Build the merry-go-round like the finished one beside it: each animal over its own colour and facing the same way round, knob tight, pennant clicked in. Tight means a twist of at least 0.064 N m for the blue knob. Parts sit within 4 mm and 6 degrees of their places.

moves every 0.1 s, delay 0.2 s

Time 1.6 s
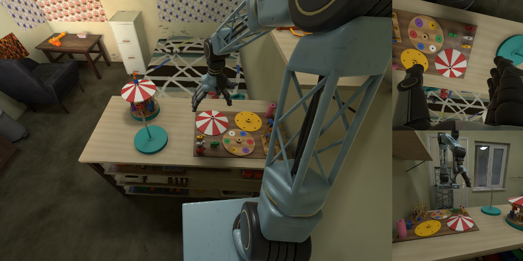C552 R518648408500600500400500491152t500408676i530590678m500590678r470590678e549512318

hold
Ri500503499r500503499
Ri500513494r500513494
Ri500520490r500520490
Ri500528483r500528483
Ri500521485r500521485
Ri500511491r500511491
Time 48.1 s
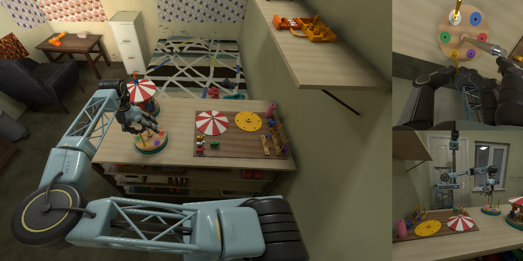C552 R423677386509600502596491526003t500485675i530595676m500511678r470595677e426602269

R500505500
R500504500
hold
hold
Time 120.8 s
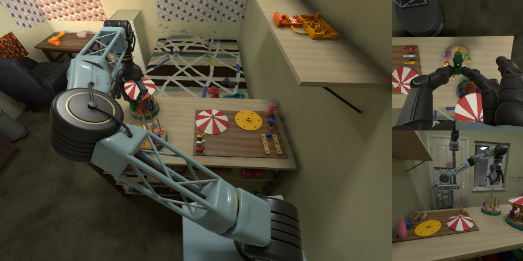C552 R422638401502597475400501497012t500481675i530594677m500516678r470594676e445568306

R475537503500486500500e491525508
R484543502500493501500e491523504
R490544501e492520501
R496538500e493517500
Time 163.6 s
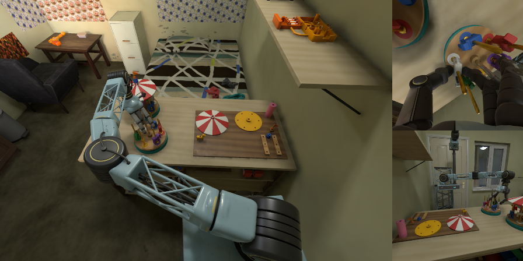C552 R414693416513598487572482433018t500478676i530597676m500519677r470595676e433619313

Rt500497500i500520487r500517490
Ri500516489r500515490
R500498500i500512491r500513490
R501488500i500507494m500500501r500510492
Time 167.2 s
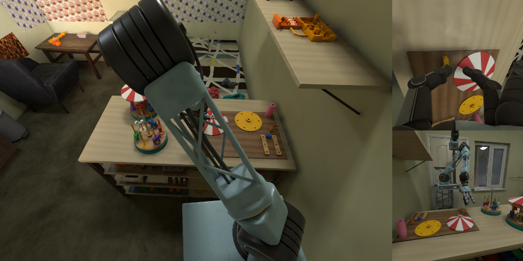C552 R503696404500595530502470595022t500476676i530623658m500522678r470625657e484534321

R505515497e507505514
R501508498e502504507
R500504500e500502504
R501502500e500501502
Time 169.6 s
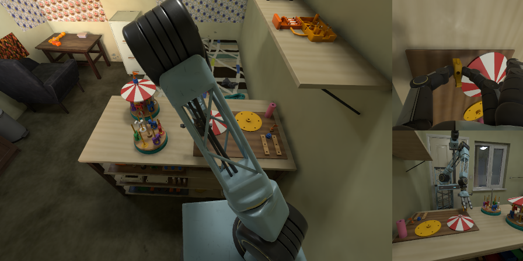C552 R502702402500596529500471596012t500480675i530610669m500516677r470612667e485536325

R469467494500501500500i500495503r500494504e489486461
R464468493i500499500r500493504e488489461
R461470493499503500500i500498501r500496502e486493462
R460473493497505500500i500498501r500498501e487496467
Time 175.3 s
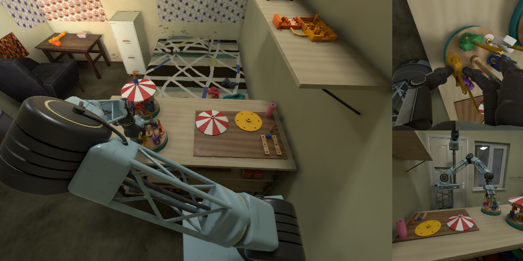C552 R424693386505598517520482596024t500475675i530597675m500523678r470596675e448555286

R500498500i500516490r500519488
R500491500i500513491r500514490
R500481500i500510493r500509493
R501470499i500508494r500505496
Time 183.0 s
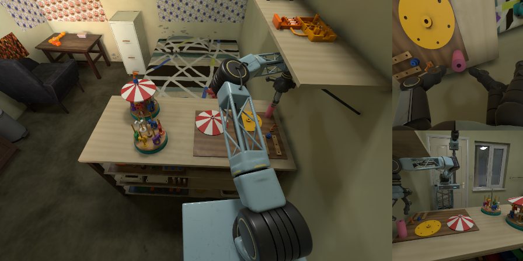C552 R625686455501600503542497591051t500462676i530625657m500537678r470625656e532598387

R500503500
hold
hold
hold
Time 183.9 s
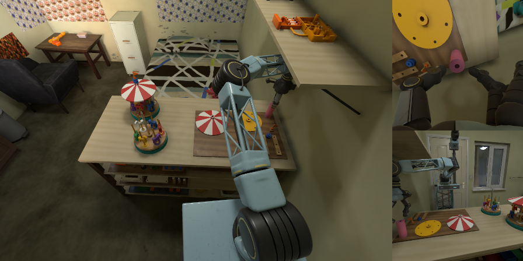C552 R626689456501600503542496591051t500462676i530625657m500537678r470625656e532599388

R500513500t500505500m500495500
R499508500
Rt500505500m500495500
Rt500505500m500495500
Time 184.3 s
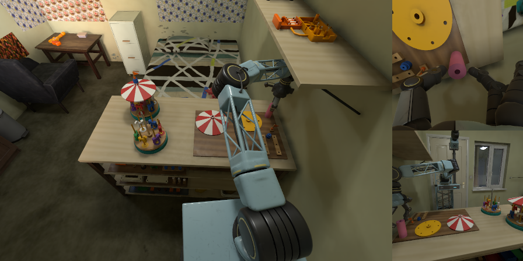C552 R626695456501600503542496591046t500464676i530625657m500534678r470625656e533603388

R500500500t500505500m500495500
Rt500505500m500495500
R500500500500501500500t500501500m500499500
Rt500507498i500497503m500489497r500496503
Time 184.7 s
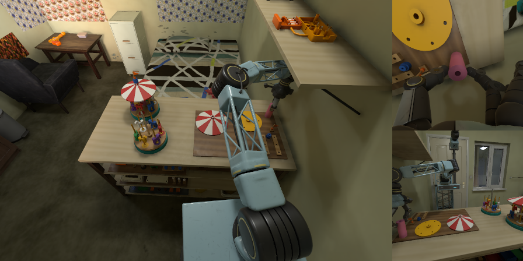C552 R626696455501600503542496591036t500469676i530625657m500529678r470625656e532603388

Rt500514495i500493506m500478492r500493506
R500498500t500519493i500493506m500471488r500493506
R500490500i500492506m500472489r500492506
R497480499t500519494i500492506m500472489r500492506
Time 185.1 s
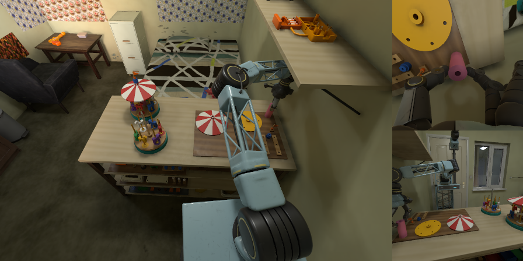C552 R626696455501600503543496590033t500471675i530621660m500527678r470621660e532603388

R484471496i500492506r500492506e483483494
R470466492i500492505r500492505e469479490
R456467489i500492505r500492505e457476485
R448472487i500492505m500471489r500492505e451479482
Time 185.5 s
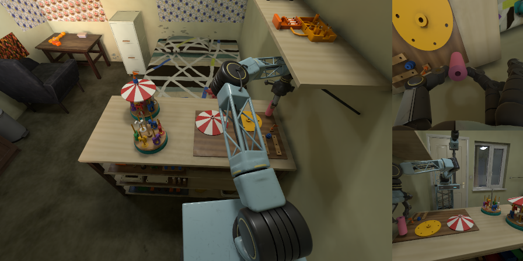C552 R621687454501600504543496590032t500471675i530611667m500527677r470611667e525596386

R443477486i500492505r500492505e449481479
R441481485i500492504r500492504e449482476
R441482485e450483474
R440483485e452485472
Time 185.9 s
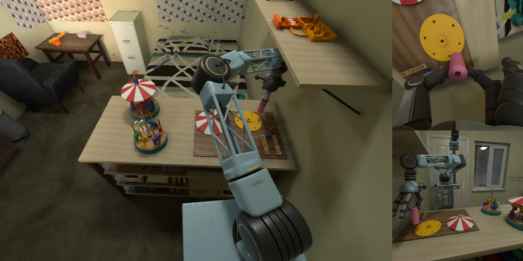C552 R599676449502600504543496590032t500471675i530602673m500527677r470602673e504587376

R440483485i500497501r500497501e454487470
R440483485499502500500e456489469
R440482485499504500500e458489467
R440482485499505501500e460491466
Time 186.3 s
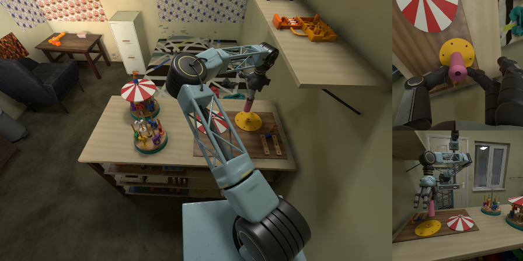C552 R574668442502600504543495590032t500471675i530596676m500527677r470596676e484581363

R441483485499506501500e462493465
R442483486499507500500e464494464
R441483486499507500500e466495463
R440483485499507501500e468497463
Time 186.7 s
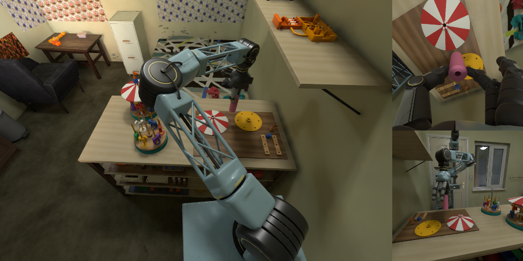C552 R549661435502600504551496586032t500471675i530595676m500527677r470595676e467578348

R441483485500507501500e470498462
R441483486500507501500e473498462
R441482486499507501500e476499464
R442483485499507500500e478499464
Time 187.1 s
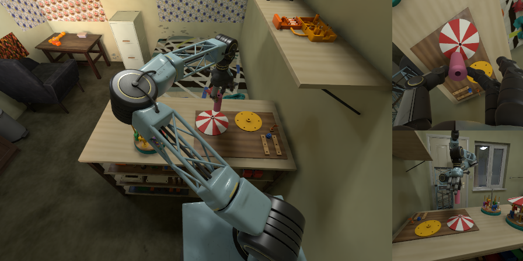C552 R524654429502600504560496580032t500471675i530595676m500527677r470595676e454577331

R442483485499507500500e480500465
R441483485499506501500e482501466
R441483486500505501500e484501467
R442483486500503501500e486500468
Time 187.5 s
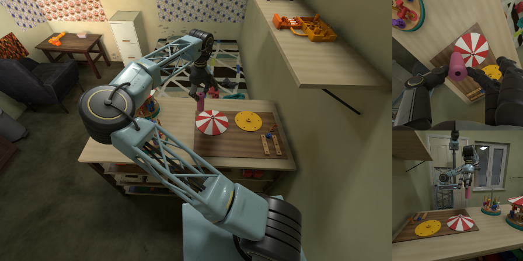C552 R499646422503600503568496573032t500471675i530595676m500527677r470595676e445577315

R442483485e488500470
R442483485e491499473
R441483486e492499475
R441482486e493500477
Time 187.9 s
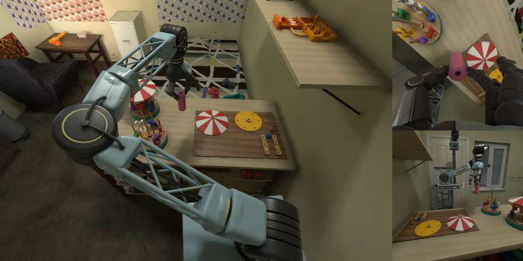C552 R474639416503600503571496571032t500471675i530595676m500527677r470595676e439578301

R442483486e495499480
R444484485e496499483
R449485487e497499487
R455488489e498499490
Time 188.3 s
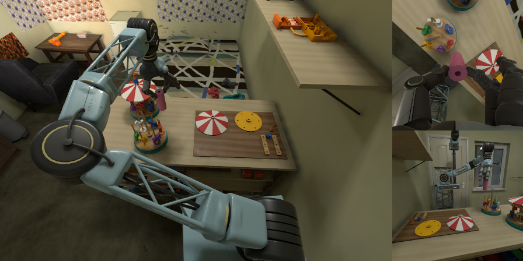C552 R448632409503600503571496571032t500471675i530595676m500527677r470595676e436578292

R464495491e498501494
R473501493
R485505496
R495505499
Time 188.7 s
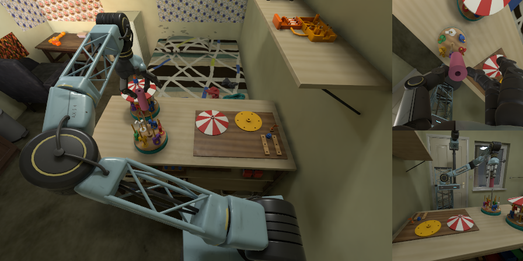C552 R430628404503600503571496571032t500471675i530595676m500527677r470595676e435579289

R501504501
R501502501
R501501500
hold
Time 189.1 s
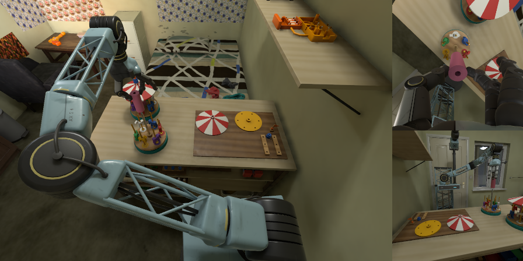C552 R428630404503600503571496571032t500471675i530595676m500527677r470595676e435579288

hold
hold
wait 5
R500500499500501500500
R500502499
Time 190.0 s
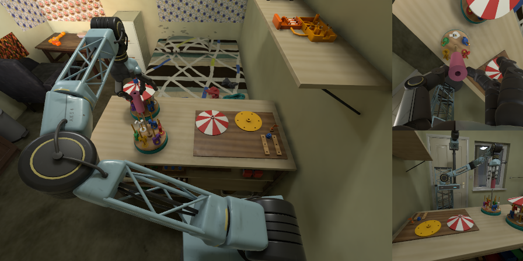C552 R428631404502600503571496571032t500471675i530595676m500527677r470595676e435579288

R500504499
R500504499
R500504499
R500504499
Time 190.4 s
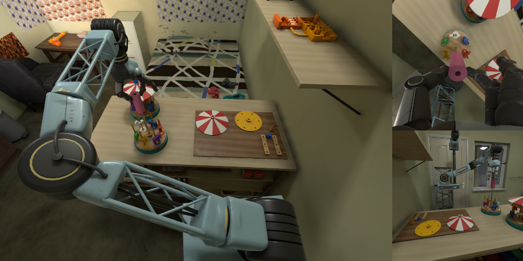C552 R428632404502600503571496570032t500471675i530595676m500527677r470595676e435580288

R501505500
R501505500
R500504500e498505499
R500504500e498505499
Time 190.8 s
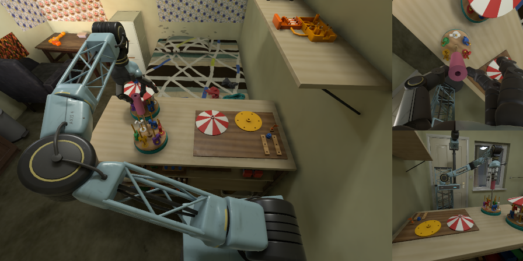C552 R428634403502600503571496570032t500471675i530595676m500527677r470595676e434580287

R500505500e498505499
R501505500
R501504500
R500504500
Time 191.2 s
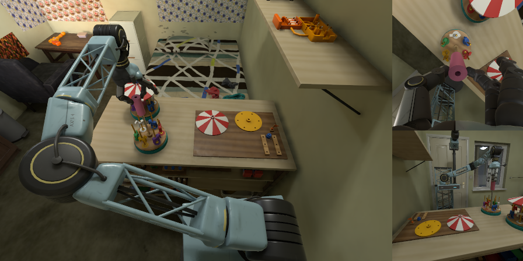C552 R428636403502600503571496570032t500471675i530595676m500527677r470595676e433582287

R500504500
hold
hold
hold
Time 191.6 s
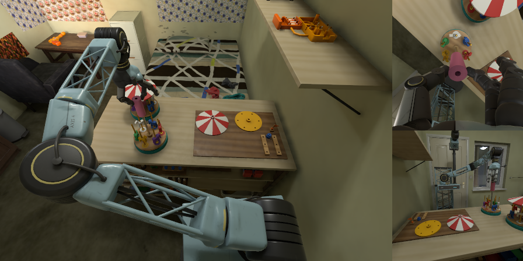C552 R428638403502600503571496570032t500471675i530595676m500527677r470595676e433583287

R501509500
R501519500
R500527500e495513497
R500529500501500500500e494516497
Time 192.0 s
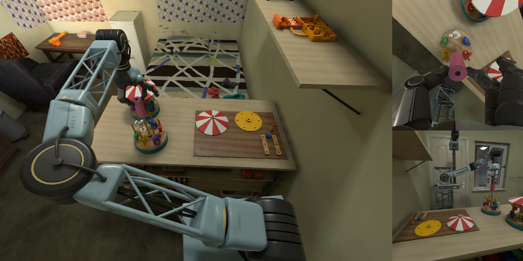C552 R428642403502600503571496570032t500471675i530595676m500527677r470595676e433584287

R500531500e494517497
R500530500e495515497
R500530500e495516498
R501531500e495516498
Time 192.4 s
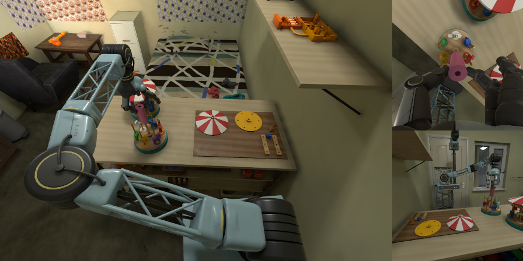C552 R428655404502600503571496570032t500471675i530595676m500527677r470595676e430591286

R501530500501499500500e495517499
R500530500e496515499
R500531500e497514501
R501530500e497514501
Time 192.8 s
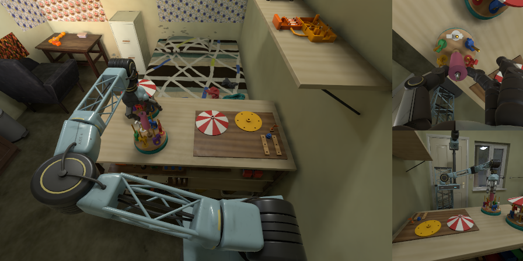C552 R428668404503600504570495571032t500471675i530595676m500527677r470595676e428598285

R501525500e497514500
R500520500e497513500
R500514500
R501508500t500514496m500478493
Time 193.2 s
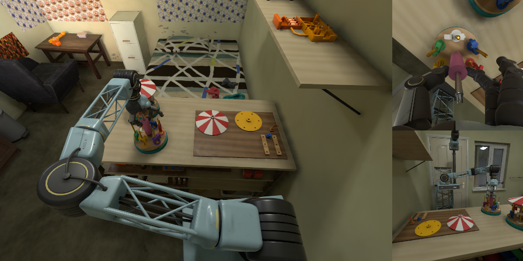C552 R428680403502600504571495571032t500471675i530595676m500527677r470595676e427604286

Rt500505499m500492498
R500500500500499500500t500499500m500500501
Rm500501500
Rt500499500
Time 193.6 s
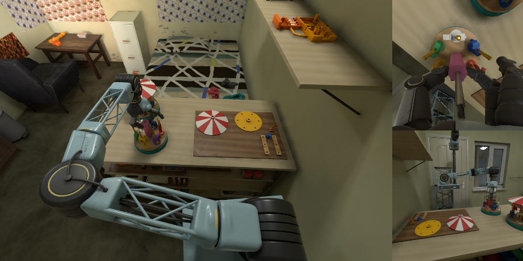C552 R428682403502600504570495571034t500470676i530595676m500528678r470595676e427605285

R501500500m500500499
Rt500498499m500502499
Rt500495500i500510495m500506500r500510495
Rt500494500i500519489r500517491
Rt500496500i500520488r500517490
Ri500518488m500501500r500516489
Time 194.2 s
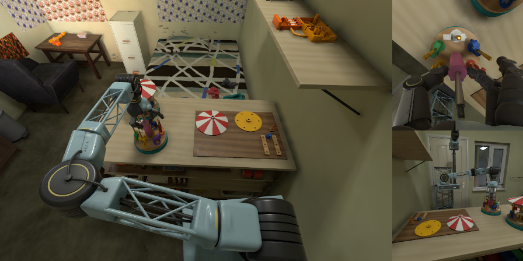C552 R428682404502600504570495571043t500466675i530600674m500532678r470600674e427605285

R500500500i500511492r500513490
Ri500508494r500510493
R500495500r500506495
R501487500r500503497
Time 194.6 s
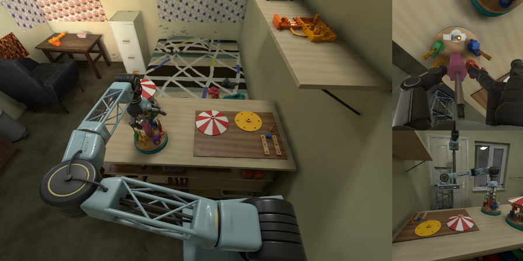C552 R428682404503600504570495571048t500463675i530621660m500534678r470620661e427605285

R501482500i500501499
R500482500e502492501
R500488500e501497500
R500495500
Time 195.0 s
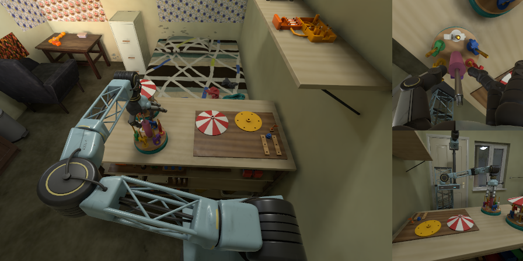C552 R428677404502600504570495571048t500463675i530624658m500534678r470624657e428601285

hold
hold
hold
Rt500496502m500504502
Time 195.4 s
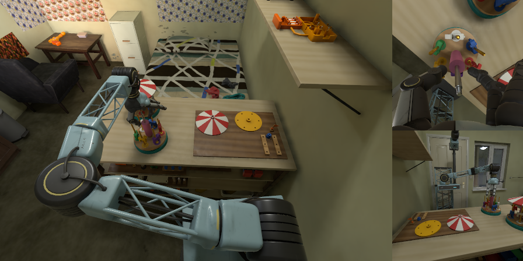C552 R428674404503600504570495571048t500463675i530624657m500534678r470624657e428601285

Rt500482505m500518504
Rt500467506m500536504
Rt500456501m500543500
Rt500460496m500539496
hold
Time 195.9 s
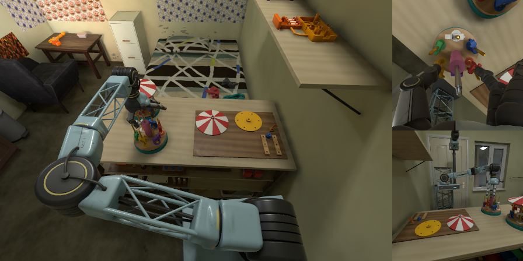C552 R428674404503600504570495571109t500435682i530624657m500567683r470624657e428601285

Rt500486495
Rm500503499
hold
R501493500t500502499m500496499
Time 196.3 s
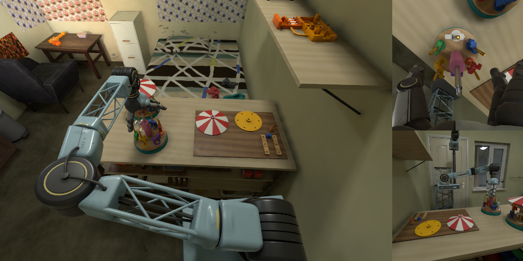C552 R428674404503600504570495571152t500410677i530624657m500590679r470624657e428601285

R501482500t500506500m500493500
R502466499t500509500m500491500e504482499
R503452499t500510500m500490500e505479500
R507443499t500510500m500490500e507474501
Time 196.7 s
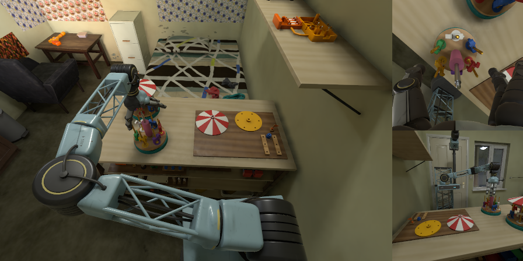C552 R428667403502600504570495571145t500415676i530624657m500583679r470624657e429596285

R512440500t500508499m500490499e510469502
R519442500t500506499m500490499e511468503
R524447499t500506500m500490500e511471503
R531456499t500507500m500490500e510475503
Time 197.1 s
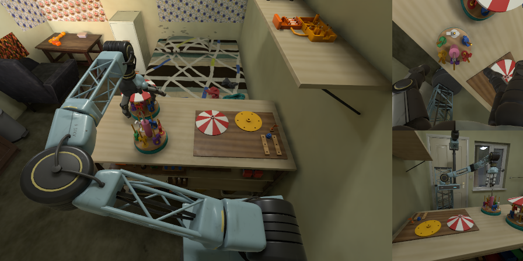C552 R433642403502600505570495571121t500425676i530624657m500569678r470624657e432584285

R538466499t500508500m500489500e510478503
R546478499t500509500m500488500e509482504
R552490498499501500500t500509500m500488500e507488505
R556502498499502500500t500508500m500488498e505492507
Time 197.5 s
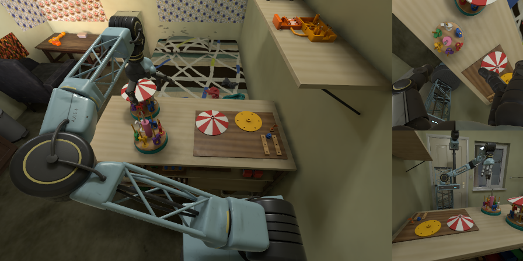C552 R448627403502600504570495571100t500433676i530624657m500557678r470624657e437574286

R559513499499503500500t500508500m500489493e503496509
R560520500500504499500t500509500m500489488e503499513
R560524500500504499500t500509500m500490485e503502517
R559526502500504499500t500510500m500491489e504503522
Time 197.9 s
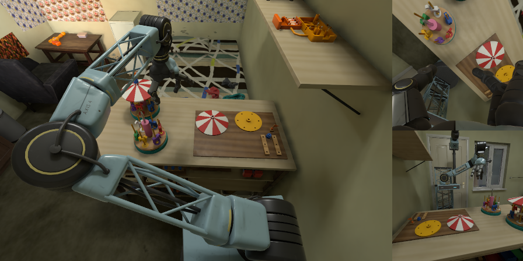C552 R473631402501600504573497569076t500442676i530624657m500541671r470624657e439572290

R559526504499504499500t500510495m500496494e506503527
R559526506499504499500t500511490m500497498e508504533
R559526509500505500500t500511486e510505537
R558526511500505500500t500510486e513506540
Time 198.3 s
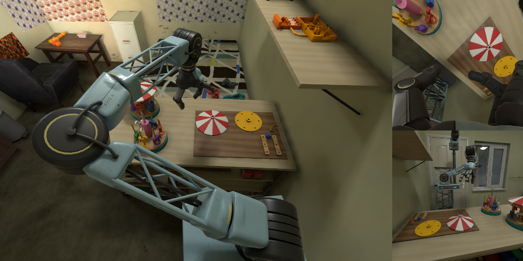C552 R498642404501600502576497564055t500455672i530624657m500533660r470624657e441572302

R557526513500504499500t500508494m500497499e516507543
R556525516500504499500t500502503i500496503m500491497r500498502e519508546
R556525518500504500500t500497501i500500499m500501500r500501500e522509548
R556526520500504500500t500500497m500503501r500501500e525512549
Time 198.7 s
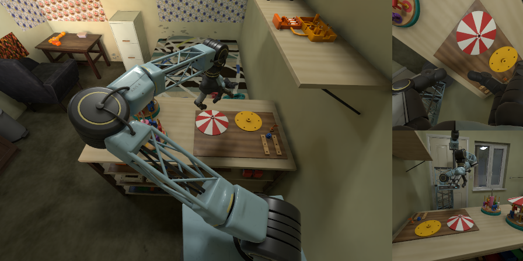C552 R523653410501600502581498559040t500465661i530623658m500529659r470624657e448575321

R555525522500505499500t500501497i500503498m500503501e528513549
R553525525500505499500t500503499i500499501m500494498r500497503e531514548
R553526526501504500500t500500499i500501500m500501501r500499500e534516548
R552527527501504500500t500499499i500500501m500501500e536518546
